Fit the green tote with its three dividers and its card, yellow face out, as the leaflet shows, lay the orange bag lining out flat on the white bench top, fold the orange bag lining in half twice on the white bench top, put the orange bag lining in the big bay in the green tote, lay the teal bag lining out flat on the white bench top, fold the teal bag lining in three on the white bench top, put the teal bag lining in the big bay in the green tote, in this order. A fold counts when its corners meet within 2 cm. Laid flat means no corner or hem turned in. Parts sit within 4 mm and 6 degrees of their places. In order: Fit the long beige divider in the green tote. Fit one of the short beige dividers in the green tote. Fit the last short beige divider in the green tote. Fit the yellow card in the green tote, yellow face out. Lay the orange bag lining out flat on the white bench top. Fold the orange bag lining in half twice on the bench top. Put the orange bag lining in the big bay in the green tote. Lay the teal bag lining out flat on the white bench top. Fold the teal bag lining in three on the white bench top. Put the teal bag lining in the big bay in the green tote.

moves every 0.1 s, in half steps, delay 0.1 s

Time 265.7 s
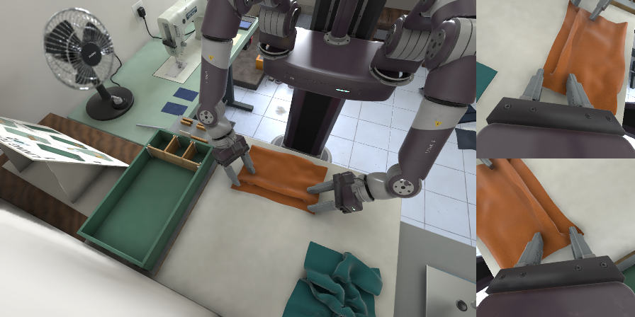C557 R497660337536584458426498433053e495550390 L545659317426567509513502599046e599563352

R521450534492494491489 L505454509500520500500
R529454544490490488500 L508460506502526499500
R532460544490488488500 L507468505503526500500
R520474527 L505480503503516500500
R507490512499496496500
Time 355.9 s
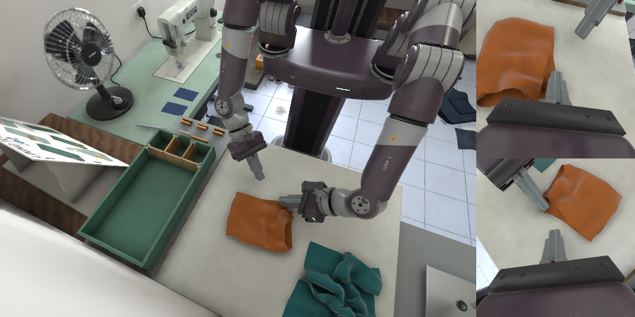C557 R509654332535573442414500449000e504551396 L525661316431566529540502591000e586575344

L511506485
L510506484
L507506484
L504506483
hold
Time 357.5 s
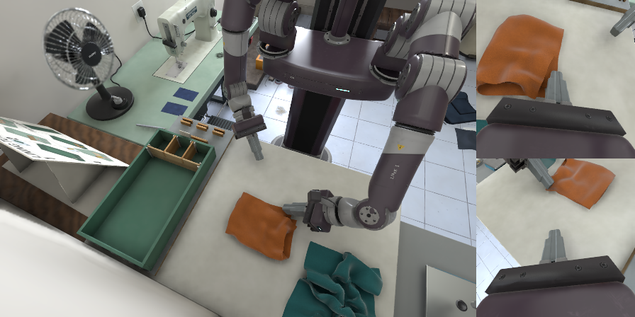C557 R510658354530556423407500463000e502558411 L527661311431566529540502591000e588577342

R501500502500500500500
hold
hold
R497488474508480504500e498488491 L503490500
R490478448516460510500e491480474 L502476499500500497521
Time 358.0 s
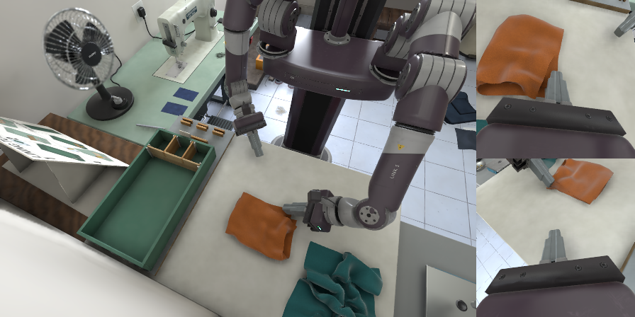C557 R511658354531556423407500462000e503558411 L527661311431567529540502592000e588577342

R484476438519450513500 L489470491
R481480440517450514510 L479472484500500500533
R479490441513456515500 L472478482
R481494440509462516513 L472480482
R484500440503464516500 L483488489
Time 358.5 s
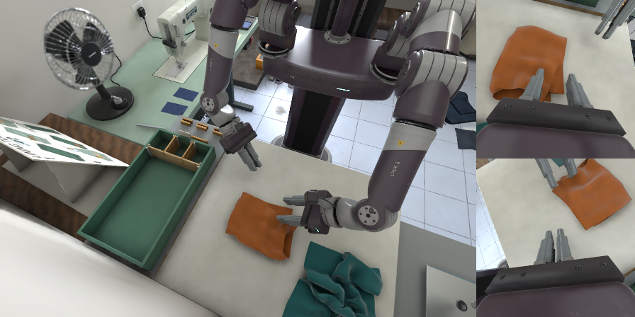C557 R506654338551570450431498428022e498556398 L522654307432567529540501591046e585576341

R485504439501466517513 L493494495
R485508439500468516500
R486508443500470516500
R492506465499482511500
hold
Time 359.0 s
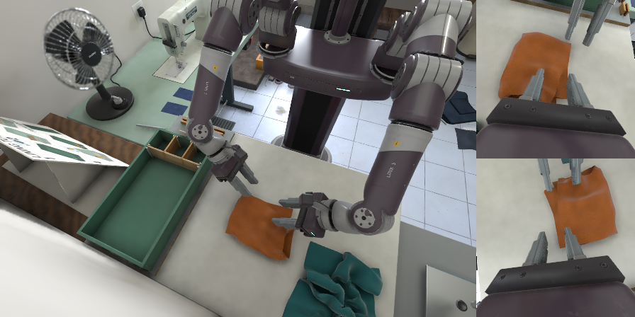C557 R501655322553578467456492410035e496564386 L520654306432567529540501592046e585576341

hold
hold
hold
hold
L503498500
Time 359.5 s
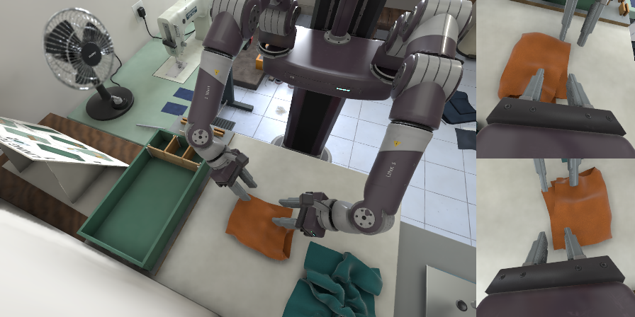C557 R501655321552579467457491410035e496564386 L520654306432567529540501592046e585576341

L503498500
hold
hold
R501510502 L501512502494500502500
R501522502 L501526502490500503500
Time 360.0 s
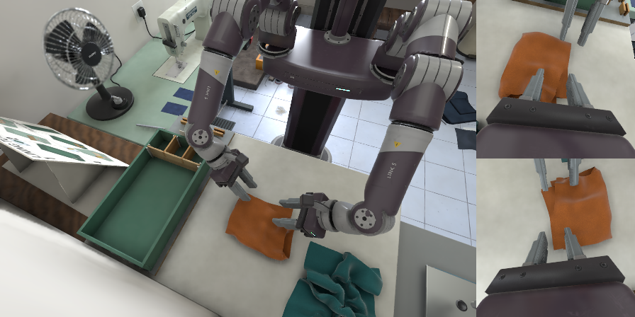C557 R501656321552579467456491410035e496565386 L521654306431567528540503591046e585577341

R501524502 L501528502
R501518502 L501520502
R501516502 L501516502498500501500
R501514502 L503514503
R501508502 L503510503
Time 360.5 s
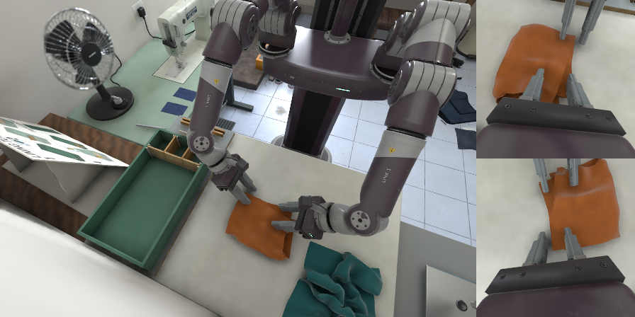C557 R501662321552579467457491410035e496569384 L521660306430567526540506591046e585580341

hold
hold
hold
R500504500500500500496 L503506503497502500496
R499504498500500500493 L503506503497502500490
R499504498498500501500 L501506502497500500500
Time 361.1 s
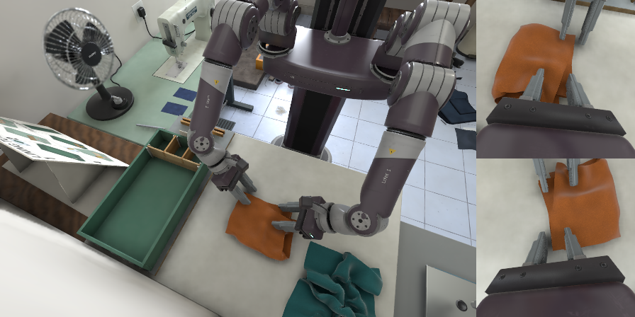C557 R501662321552578466456490411028e495569384 L521660306430567526541507591036e585581341

R500504500498500501497 L500504500497500500496
R499504498
R500504500500500500497 L501504502499500498494
R500504500
R500504500503500500497 L500504503499500498496
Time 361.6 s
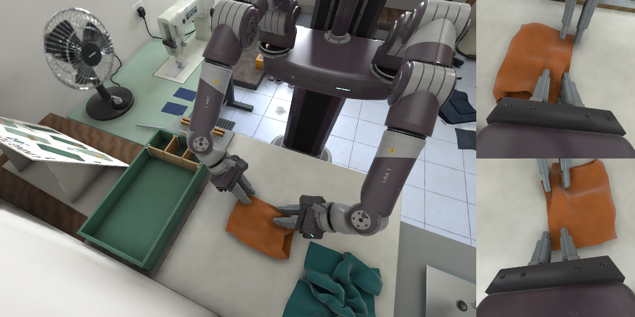C557 R501662320552578465457489411023e495570384 L521660306430567526541508591026e585580341

R500502497515500496500
R500498497528500487497 L501504502500500500496
R499498496537500482500 L500504500502500499500
R499498496538500483500
R499500498524500491500
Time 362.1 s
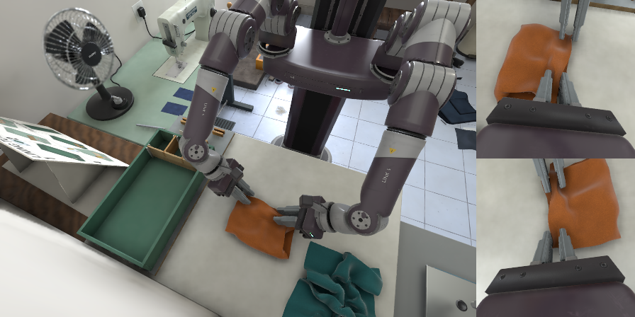C557 R500661319560578481457511410018e493577378 L521660306430567526541507591019e585581341

hold
R501502502502500499500
hold
hold
hold
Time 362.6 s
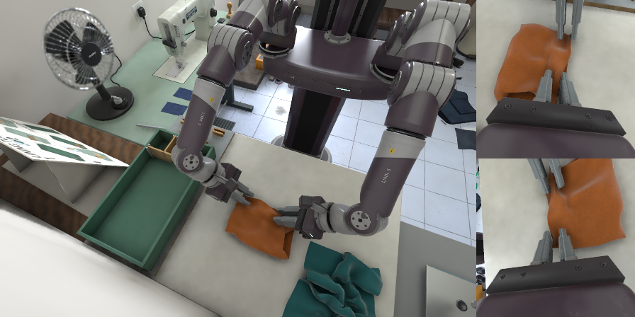C557 R500661319562577486458518411018e492579378 L521660306430567526541507591019e585581341

R500504500490500506493 L501504502502500499491
R500506497475500513491 L501504502503500497491
R500506497463500518496 L503504503503500497494
R499506498457500520500 L501502502503500497494
R497504500470500514500 L501502502503500497500
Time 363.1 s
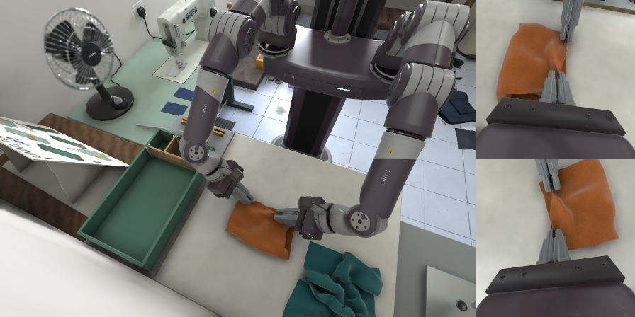C557 R500661318553578467457491410004e495571383 L521660306431567528541505591007e585581340

R498502501490500506495
R500500500 L501500502
hold
hold
hold
R499484498504500499500 L500486500
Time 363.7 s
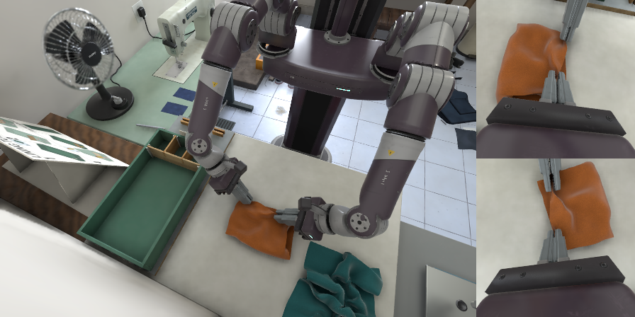C557 R500661318551578464457486411003e495570384 L521660306431567528541504591007e585581340

R497470497509500498500 L499472496502498499500
R498462494510500497500 L498464494
R499464496510500497500 L499464496502500499500
R498464494510500494500 L499464496
R498466494510500494500 L499468496503500500500
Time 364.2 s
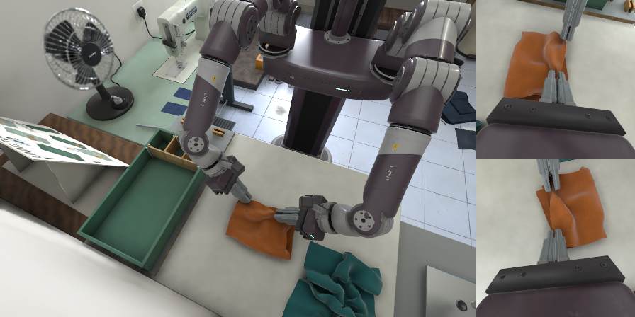C557 R499654316553579469457494410003e495567383 L520653304432567528540503591007e585576341

R500478497 L497478497
L500490500502500499500
R501496502
hold
hold
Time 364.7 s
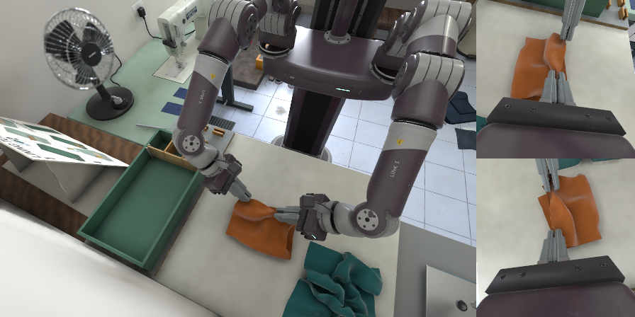C557 R499650315555579472457498410003e495567382 L520650304432567529540501591007e585575341

hold
R495468488 L494468490
R487438475500502500500 L488438476500496500500
R483422470 L487422472
R485422473500502500500 L488422476498496501500
R489414481500504500500 L491414484498494501500
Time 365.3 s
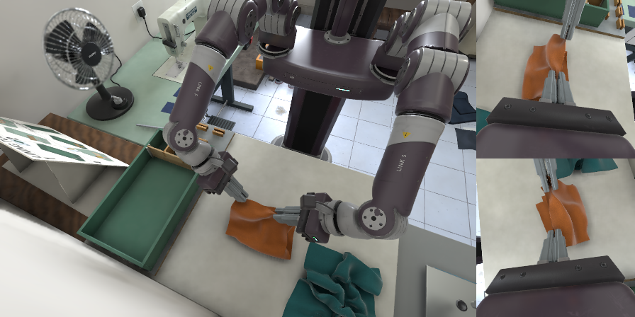C557 R496638310555579472456498410003e494563382 L517637299432567528539501592007e584571340

R494406490 L495406491500492500500
R496400495499504498500 L499400498500492500500
R497398497500504500500 L498398501500494500500
R496404495500506500500 L497404500500494500500
R496412493500506500500 L497412497501492502500
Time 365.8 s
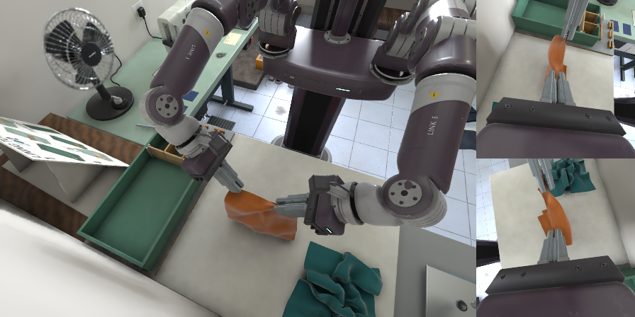C557 R494613307553579469452498412003e496554385 L516613297430567523533502594007e586558345

R497418490502508499500 L498416494501492502500
R497424490502508499500 L498422494500494500500
R498450494 L497450497500496500500
hold
hold
